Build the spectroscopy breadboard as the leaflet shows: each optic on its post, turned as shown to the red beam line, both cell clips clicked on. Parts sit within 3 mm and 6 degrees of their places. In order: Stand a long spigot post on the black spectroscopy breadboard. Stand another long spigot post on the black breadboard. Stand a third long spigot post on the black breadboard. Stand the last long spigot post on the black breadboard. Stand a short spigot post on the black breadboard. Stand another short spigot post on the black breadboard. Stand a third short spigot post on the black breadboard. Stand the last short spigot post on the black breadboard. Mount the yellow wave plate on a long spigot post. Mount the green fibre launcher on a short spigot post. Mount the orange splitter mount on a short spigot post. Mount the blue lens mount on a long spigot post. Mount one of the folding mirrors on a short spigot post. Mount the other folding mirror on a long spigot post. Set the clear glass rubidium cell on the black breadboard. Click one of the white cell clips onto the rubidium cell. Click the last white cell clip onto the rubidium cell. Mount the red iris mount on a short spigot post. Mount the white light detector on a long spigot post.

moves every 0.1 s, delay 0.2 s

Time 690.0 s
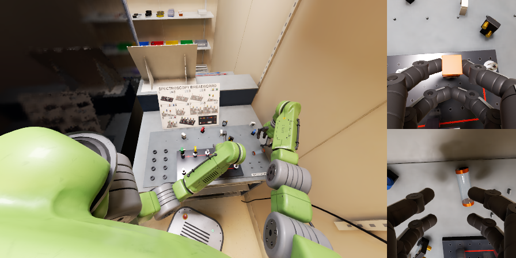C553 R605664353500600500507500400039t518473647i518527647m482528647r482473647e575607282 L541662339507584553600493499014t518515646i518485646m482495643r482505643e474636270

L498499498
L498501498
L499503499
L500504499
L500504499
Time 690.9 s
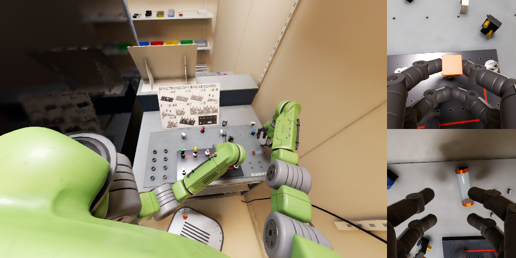C552 R605664353500600500507500400039t518473647i518527647m482528647r482473647e575607282 L541663339507584553600493499014t518515646i518485646m482495643r482505643e473636270

hold
hold
hold
hold
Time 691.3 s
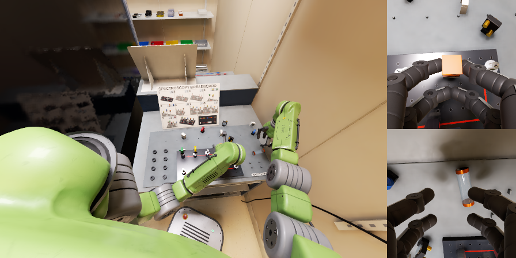C553 R605664353500600500507500400039t518473647i518527647m482528647r482473647e575607282 L541663338507584553600493499014t518515646i518485646m482495643r482505643e473636269

L499499500501500501500
L499497500
L500497500502498501500
L500498500504496502500
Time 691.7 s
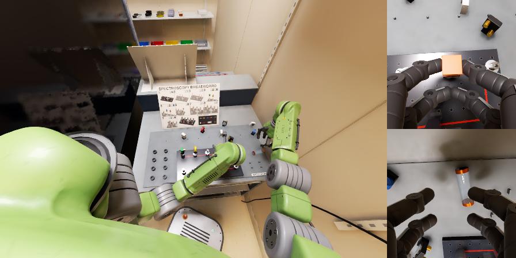C553 R605664353500600500507500400039t518473647i518527647m482528647r482473647e575607282 L541662339506584554600494499014t518515646i518485646m482495643r482505643e474636269

L500501500504496502500
L500503499
L500504499
L499504499
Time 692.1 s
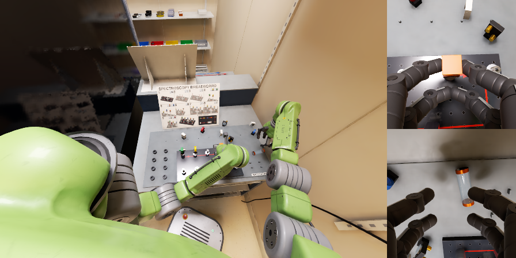C553 R605664353500600500507500400039t518473647i518527647m482528647r482473647e575607282 L541663339502582557600496503014t518515646i518485646m482495643r482505643e475636269

L499504499
L499504499
L499503499
hold
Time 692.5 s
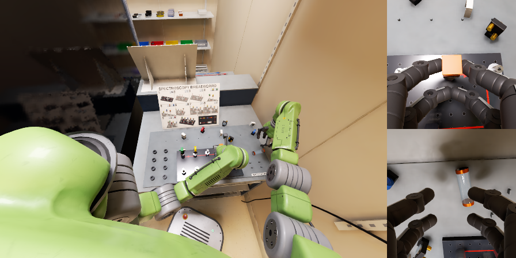C553 R605664353500600500507500400039t518473647i518527647m482528647r482473647e575607282 L541665339502582557600496503014t518515646i518485646m482495643r482505643e474636269

hold
Lt501487495i499519492m500511494r500489494
Lt500497499i500505499m500503499r500497499
Lt500501500i500499500m500499500r500501500
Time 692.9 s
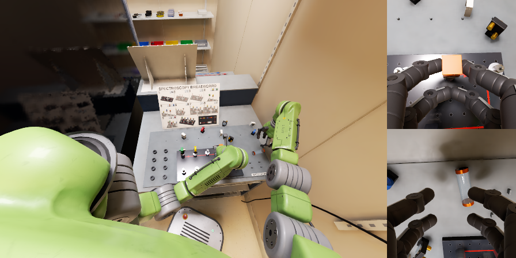C552 R605664353500600500507500400039t518473647i518527647m482528647r482473647e575607282 L541665339502582558600496503014t518515646i518485646m482495643r482505643e474636269

Lt500501500i500499500m500499500r500501500
Lt500501500i500498500m500498500r500502500
Lt500502500i500498500m500498500r500502500
Lt500507500i500493500m500490501r500510501
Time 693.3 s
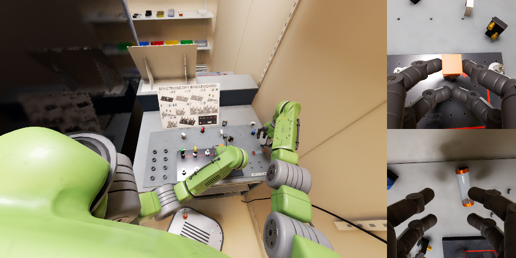C553 R605664353500600500507500400039t518473647i518527647m482528647r482473647e575607282 L541665339502582557600496503019t518517646i518482646m482493643r482508643e474636269

Lt500510500i500491500m500485502r500515502
Lt500507500i500494500m500485503r500514503
Li500497500m500490502r500510502
Li500499500
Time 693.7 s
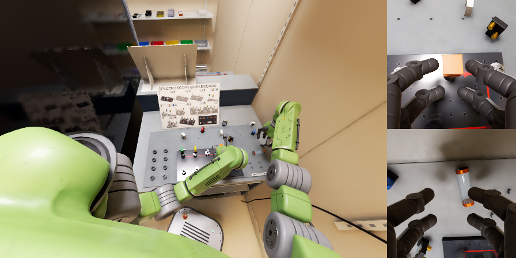C553 R605664353500600500507500400039t518473647i518527647m482528647r482473647e575607282 L541665339502582557600496503035t518526646i518475646m482480645r482520645e474636269

Lm500497500
Lr500502500
Lm500499500
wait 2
L499495500
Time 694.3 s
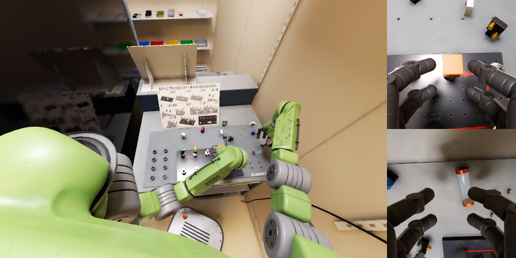C553 R605664353500600500507500400039t518473647i518527647m482528647r482473647e575607282 L541665339502582557600496503037t518527646i518474646m482474646r482526646e474636269

L499487499
L500478499
L501471500498500500500
L504470503493500501500
L510477507483500501500
